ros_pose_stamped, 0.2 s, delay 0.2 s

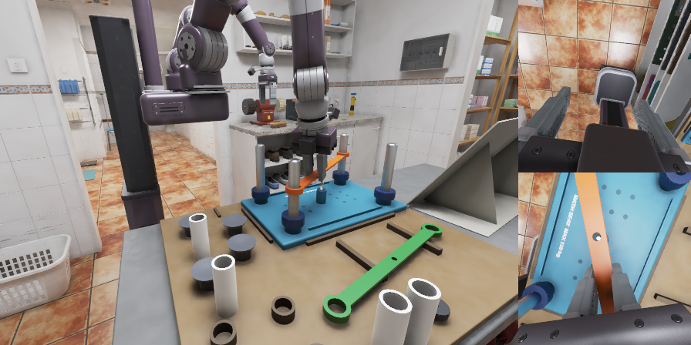R 270 -415 985, 22 13 -97, 49 -87 0, 23. L 439 179 1137, 0 0 -100, 0 -100 0, 94. Base. Camera -108 -884 1192, 40 86 -32, 90 -43 -2
right_pose: {position: {x: 0.2698, y: -0.4151, z: 0.9851}, orientation: {x: -0.959, y: -0.253, z: -0.126, w: 0.035}}
right_gripper: {position: 0.0231}
left_pose: {position: {x: 0.4386, y: 0.1795, z: 1.1368}, orientation: {x: -1.000, y: 0.000, z: 0.001, w: 0.000}}
left_gripper: {position: 0.0940}
base: {forward: 0.0000, left: 0.0000, turn_left: 0.000}

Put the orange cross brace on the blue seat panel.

right_pose: {position: {x: 0.2701, y: -0.4153, z: 0.9512}, orientation: {x: -0.959, y: -0.253, z: -0.127, w: 0.033}}
right_gripper: {position: 0.0000}
left_pose: {position: {x: 0.4388, y: 0.1795, z: 1.1366}, orientation: {x: -1.000, y: 0.000, z: 0.000, w: 0.000}}
base: {forward: -0.0001, left: 0.0000, turn_left: 0.000}
